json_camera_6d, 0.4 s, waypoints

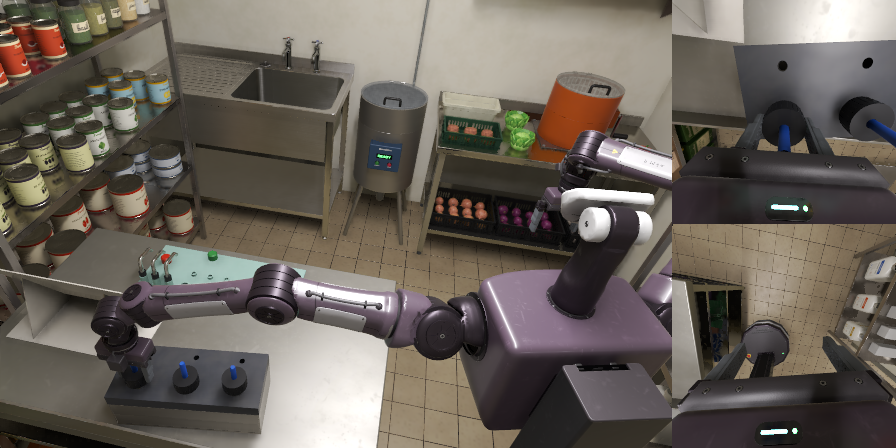R 615 8 1245, -6 78 63, 100 0 9, 110. L -468 349 1028, -6 77 63, 98 15 -9, 55. Base. Camera 1109, 6 -77 -63
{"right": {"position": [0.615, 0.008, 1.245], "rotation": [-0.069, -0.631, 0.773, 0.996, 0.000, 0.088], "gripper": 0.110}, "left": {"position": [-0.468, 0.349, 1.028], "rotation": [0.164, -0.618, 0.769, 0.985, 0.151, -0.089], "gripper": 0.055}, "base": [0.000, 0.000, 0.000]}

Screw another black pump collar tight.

{"right": {"position": [0.615, 0.007, 1.245], "rotation": [-0.068, -0.631, 0.772, 0.996, 0.000, 0.088], "gripper": 0.110}, "left": {"position": [-0.467, 0.349, 1.030], "rotation": [0.858, -0.287, 0.425, 0.510, 0.567, -0.647], "gripper": 0.049}, "base": [0.000, 0.000, 0.000]}
